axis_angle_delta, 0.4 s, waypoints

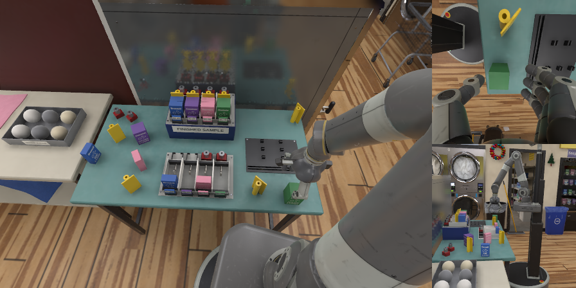R 386 -15 1002, 3 1 -100, 98 18 3, 82, tips 0 -54 176, 30 52 178, 0 52 179, -30 52 178. Base. Head 15 56. Camera 8 175 1704, 54 15 -83, 27 -96 0

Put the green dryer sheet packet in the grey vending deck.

position: -0.5 -2.8 -1.9; rotation: -0.83 0.56 -0.08 0.7; gripper: 8.3; thumb: 0.0 0.0 0.0; index: 0.0 0.0 0.0; middle: 0.0 0.0 0.0; ring: 0.0 0.1 0.0
base: 0.0 0.0 0.0
